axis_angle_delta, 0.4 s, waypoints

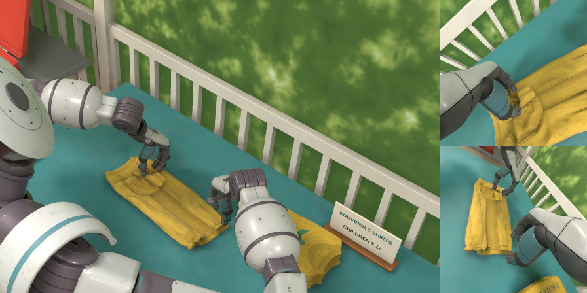R 660 -142 95, 0 -1 -100, 54 84 -1, 42, tips 22 26 153, 30 89 154, 6 89 155. L 678 169 54, -21 1 -98, -98 5 21, 40, tips 21 -28 153, 30 -88 155, 6 -88 155. Base. Camera -318 -859 1414, 60 45 -66, 65 -76 6

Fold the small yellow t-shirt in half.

right position: 1.8 2.5 -2.4; rotation: 0.01 0.01 1.00 27.1; gripper: 4.3; thumb: 0.0 0.0 0.0; index: 0.0 -0.1 0.0; middle: 0.0 0.0 0.0
left position: -11.5 -0.1 0.3; rotation: -0.23 -0.13 -0.97 4.9; gripper: 4.0; thumb: 0.0 0.1 0.0; index: 0.0 0.0 0.0; middle: 0.0 -0.2 0.0
base: 0.0 0.0 0.0
